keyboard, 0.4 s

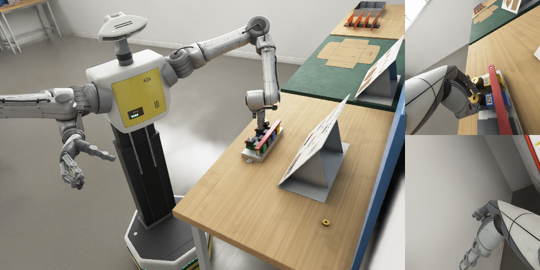R -351 508 618, 84 31 -44, -41 -17 -90, 104, tips 9 -10 133, 25 112 135, 7 113 135, -11 113 131. L 196 839 1236, 0 100 0, -22 0 -98, 23, tips 15 -31 134, 26 -70 135, 6 -70 135, -11 -46 61. Base. Camera 935, -6 57 82, 99 11 0

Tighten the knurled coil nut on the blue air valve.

L> d1 w1 q47 z3 thumb 0 1 0 index -1 -2 0 middle 0 -2 0 ring 0 1 2
